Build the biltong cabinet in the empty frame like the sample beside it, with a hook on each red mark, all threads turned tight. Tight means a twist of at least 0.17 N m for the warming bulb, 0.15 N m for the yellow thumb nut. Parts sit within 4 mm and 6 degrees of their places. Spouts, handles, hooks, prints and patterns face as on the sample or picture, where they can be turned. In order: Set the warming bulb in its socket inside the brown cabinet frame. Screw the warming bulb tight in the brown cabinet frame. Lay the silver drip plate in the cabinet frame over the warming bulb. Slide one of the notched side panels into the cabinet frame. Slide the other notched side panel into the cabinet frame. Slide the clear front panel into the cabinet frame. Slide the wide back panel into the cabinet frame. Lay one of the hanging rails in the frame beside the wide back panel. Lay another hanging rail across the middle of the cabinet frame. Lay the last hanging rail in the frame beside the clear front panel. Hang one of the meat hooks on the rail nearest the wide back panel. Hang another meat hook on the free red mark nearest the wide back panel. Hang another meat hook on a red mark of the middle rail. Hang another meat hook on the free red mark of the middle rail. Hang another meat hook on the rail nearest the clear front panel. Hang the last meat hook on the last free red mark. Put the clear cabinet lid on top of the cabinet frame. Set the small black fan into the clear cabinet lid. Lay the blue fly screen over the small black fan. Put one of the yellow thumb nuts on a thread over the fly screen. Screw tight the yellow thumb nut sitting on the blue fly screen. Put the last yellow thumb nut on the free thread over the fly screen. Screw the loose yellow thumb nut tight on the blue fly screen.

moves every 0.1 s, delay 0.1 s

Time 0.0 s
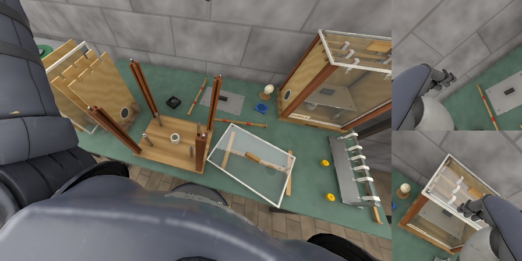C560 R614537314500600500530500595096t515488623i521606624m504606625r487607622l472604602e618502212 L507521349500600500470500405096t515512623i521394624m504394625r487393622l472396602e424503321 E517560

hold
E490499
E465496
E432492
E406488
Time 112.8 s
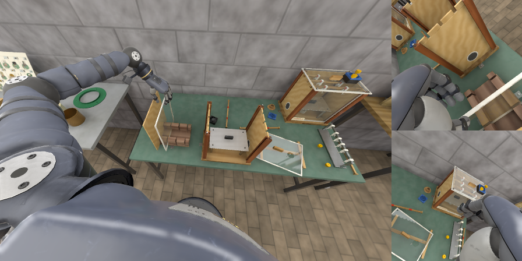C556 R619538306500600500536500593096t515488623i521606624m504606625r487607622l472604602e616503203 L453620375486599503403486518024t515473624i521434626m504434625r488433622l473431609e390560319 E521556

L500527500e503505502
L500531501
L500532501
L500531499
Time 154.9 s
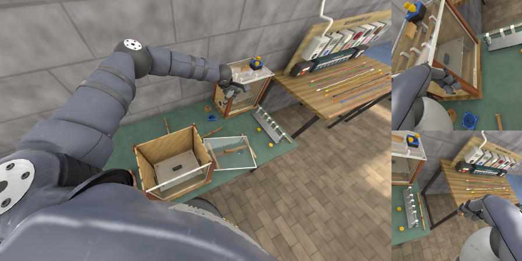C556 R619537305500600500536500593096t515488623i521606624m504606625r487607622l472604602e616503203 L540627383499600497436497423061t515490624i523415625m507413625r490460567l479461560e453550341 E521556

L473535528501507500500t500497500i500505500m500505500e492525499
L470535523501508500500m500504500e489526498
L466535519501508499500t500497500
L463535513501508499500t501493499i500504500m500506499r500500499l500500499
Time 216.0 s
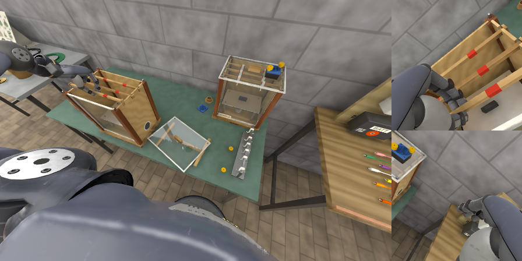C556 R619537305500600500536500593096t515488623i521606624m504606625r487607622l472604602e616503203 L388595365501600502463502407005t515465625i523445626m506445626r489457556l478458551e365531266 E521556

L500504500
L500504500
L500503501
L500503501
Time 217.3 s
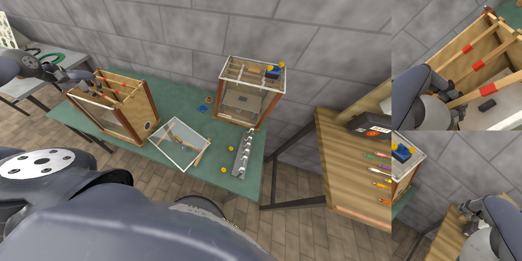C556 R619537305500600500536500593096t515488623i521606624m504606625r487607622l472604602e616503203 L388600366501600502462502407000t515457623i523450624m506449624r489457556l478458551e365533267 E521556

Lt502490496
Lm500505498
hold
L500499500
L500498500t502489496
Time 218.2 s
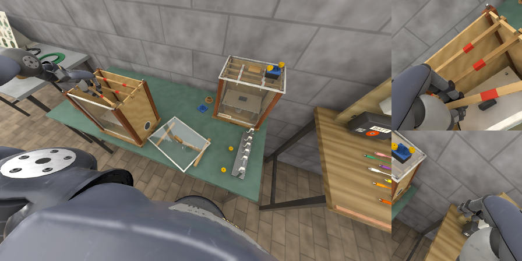C556 R619537305500600500536500593096t515488623i521606624m504606625r487607622l472604602e616503203 L388600366500600500465500406000t515457623i523450625m506450624r489457556l478458551e366532268 E521556

L500500499494492503500
L500500500494491503500
L500500500493491504500
L500500499493492504500
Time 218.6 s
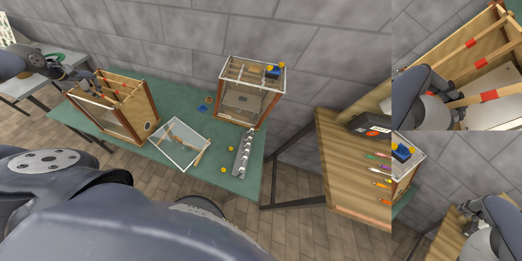C556 R619537305500600500536500593096t515488623i521606624m504606625r487607622l472604602e616503203 L387600365496600492476491403000t515457623i523450625m506450624r489457556l478458551e366529270 E521556

L500501499495493503500
L500501500497495503500
L500500500498497502500
hold
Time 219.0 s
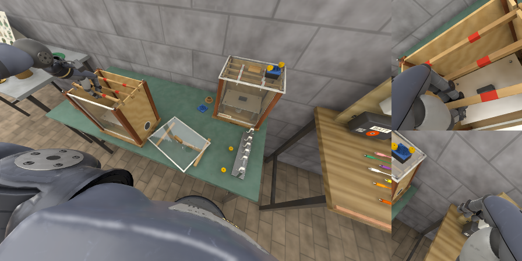C556 R619537305500600500536500593096t515488623i521606624m504606625r487607622l472604602e616503203 L387600364492598484487483402000t515457623i523450625m506450624r489457556l478458551e367529274 E521556

hold
L501500500501499501500
L501500499501498502500
L501500499501498502500
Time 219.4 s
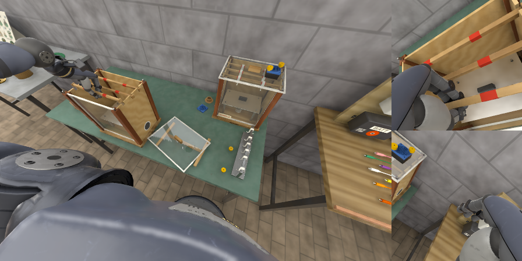C556 R619537305500600500536500593096t515488623i521606624m504606625r487607622l472604602e616503203 L387600364491598483489482402000t515457623i523450625m506450624r489457556l478458551e367529274 E521556

L500501499501498502500
L500501500500497501500
hold
L500501500500499500500
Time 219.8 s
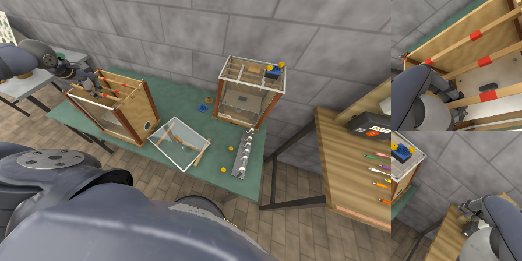C556 R619537305500600500536500593096t515488623i521606624m504606625r487607622l472604602e616503203 L387600364489598484493483402000t515457623i523450625m506450624r489457556l478458551e367529274 E521556

hold
L500500499
hold
hold
L501500500500499500500
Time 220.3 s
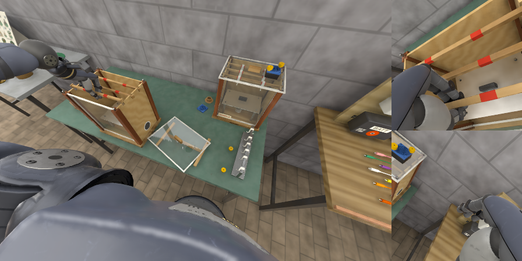C556 R619537305500600500536500593096t515488623i521606624m504606625r487607622l472604602e616503203 L387601364489598484494483402000t515457623i523450625m506450624r489457556l478458551e367528274 E521556

hold
L500501500500499500500
L500502499
L500503499
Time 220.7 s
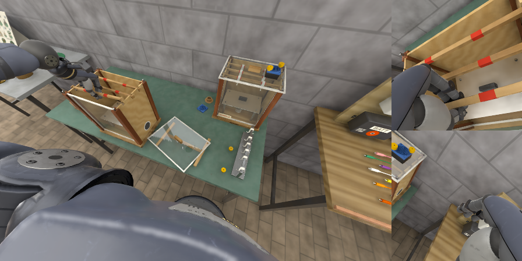C556 R619537305500600500536500593096t515488623i521606624m504606625r487607622l472604602e616503203 L388601364490598484495483402000t515457623i523450625m506450624r489457556l478458551e367529274 E521556

L500503500
hold
hold
hold
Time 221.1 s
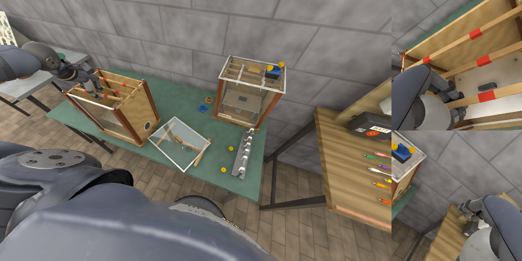C556 R619537305500600500536500593096t515488623i521606624m504606625r487607622l472604602e616503203 L388602364490598483495483402000t515457623i523450625m506450624r489457556l478458551e367529274 E521556

L500501500
L500503500
L500504500
L500504500
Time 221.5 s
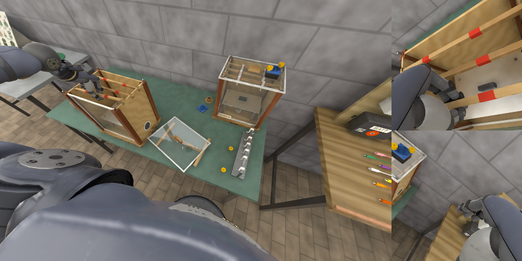C556 R619537305500600500536500593096t515488623i521606624m504606625r487607622l472604602e616503203 L388603364490598483495483402000t515457623i523450625m506450624r489457556l478458551e367529275 E521556

L500503500
L501502500
L501502500
L500502500501500500500
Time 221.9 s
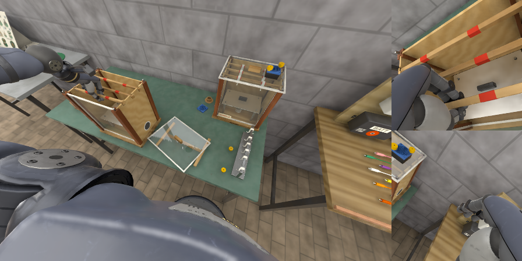C556 R619537305500600500536500593096t515488623i521606624m504606625r487607622l472604602e616503203 L388604364490598483495483402000t515457623i523450625m506450624r489457556l478458551e367529275 E521556

L500503500504500498500
L500503500507500497500
L499503500508500497500t502491497i499505498m500504498
L500503500508500497500t501496499i499502499m500502499
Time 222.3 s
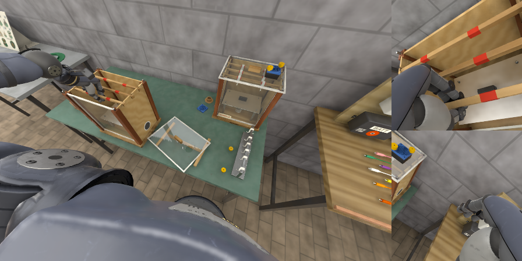C556 R619537305500600500536500593096t515488623i521606624m504606625r487607622l472604602e616503203 L388605364492599490495490401000t515457623i523450625m506450624r489457556l478458551e367528273 E521556

L500501500505500498500t501497499
L500500500502500499500r500500501
Li500503499l501500501
Lt501495498
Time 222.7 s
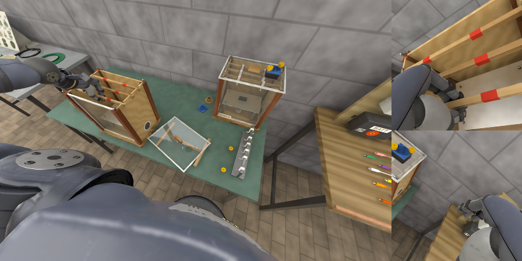C556 R619537305500600500536500593096t515488623i521606624m504606625r487607622l472604602e616503203 L388606365495600497495496400000t515459623i523450625m506450624r490457556l478458551e367527271 E521556

hold
Lt501500499i500498500m500497500r500501501l500500501
Lt500509501i501489501m501488501r500501504l500500503
Lt500515501i500484501m501483501r500502505l501503505
Lt500515501i500485500m500485501r500502507l501502506
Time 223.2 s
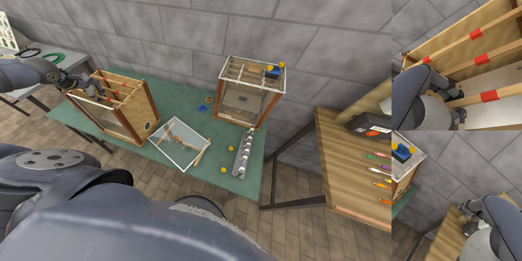C556 R619537305500600500536500593096t515488623i521606624m504606625r487607622l472604602e616503203 L388606365495600496495496400004t515463623i524444625m506443625r490458559l478459554e367527271 E521556

hold
Li500496500m500497500l500501502
Lr500500502l500500501
Ll500500501
